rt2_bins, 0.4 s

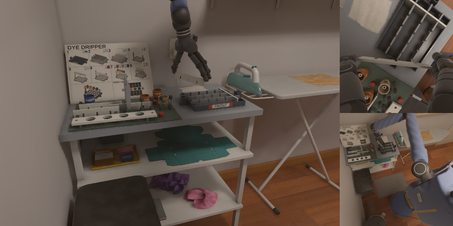R 136 -992 147, -24 -9 -97, -40 92 2, 152, tips 0 -103 171, 15 95 175, -15 102 172. Base. Camera 619 -34 402, -34 -86 -39, -93 37 0

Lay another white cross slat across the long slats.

0 57 141 107 127 128 81 0 128 136 131 128 122 131 128 122 130 128 128 128
